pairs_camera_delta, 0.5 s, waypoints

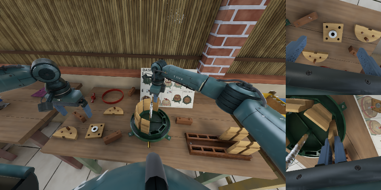R 79 29 585, 1 77 64, 40 -59 70, 7. L -297 84 428, 0 77 64, -100 -6 7, 110. Base. Camera 575, 0 -77 -64

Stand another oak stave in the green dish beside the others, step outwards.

R: position x=+0 y=+10 z=+7 rotation rx=-0.4 ry=+0.0 rz=+0.1 grip=-7 | L: position x=+0 y=+0 z=+0
